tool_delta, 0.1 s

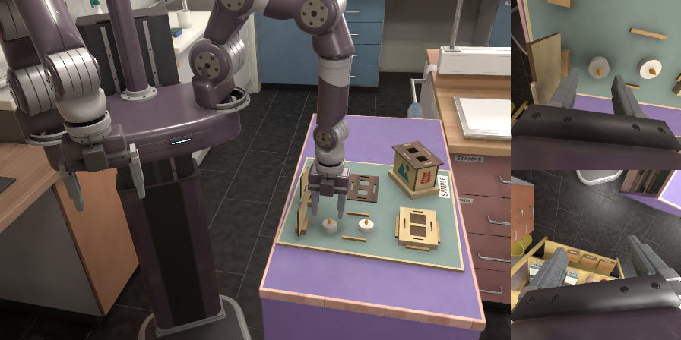R -284 439 619, 0 100 0, 96 0 28, 94. L 138 703 871, -1 100 0, 96 0 -28, 53. Base. Camera 773, -4 55 84, 100 7 0

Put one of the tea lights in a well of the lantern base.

R500500500500500500500 L501504510 B500500500
